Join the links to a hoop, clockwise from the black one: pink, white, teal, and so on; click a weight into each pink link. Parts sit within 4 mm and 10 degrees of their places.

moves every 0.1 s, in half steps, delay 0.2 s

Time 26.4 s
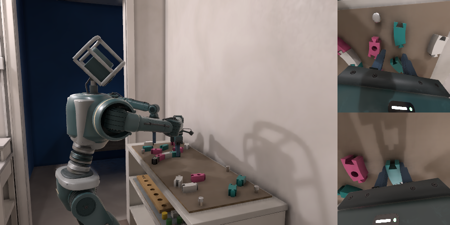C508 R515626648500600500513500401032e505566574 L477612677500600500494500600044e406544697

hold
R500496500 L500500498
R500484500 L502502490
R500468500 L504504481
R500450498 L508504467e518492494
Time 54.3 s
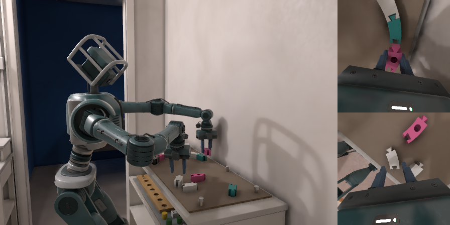C508 R512612538506597522597500476044e478562458 L554614619499600500597501524032e484549643

R500528502 L500518500
R498526500 L498516498
R500526500 L500520500
R502526500 L500526502
R500524500 L500528500
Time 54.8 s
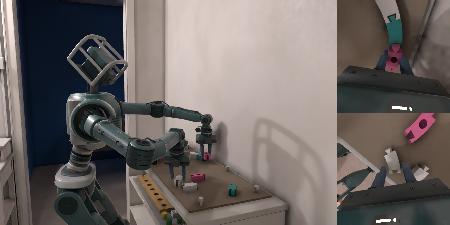C508 R512621539506597522597500476044e478565459 L554620619499600500597500524032e484553643

R500516500 L500524500
R500510500 L500518500
R500506500
hold
hold
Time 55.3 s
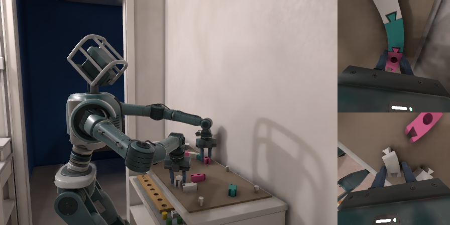C508 R512625539506597522597500476044e478567459 L554626619499600500597501524032e484556641

R500500500500500500478 L502500500500500500512
hold
hold
hold
R500496500 L498498500
R500482500 L500486500
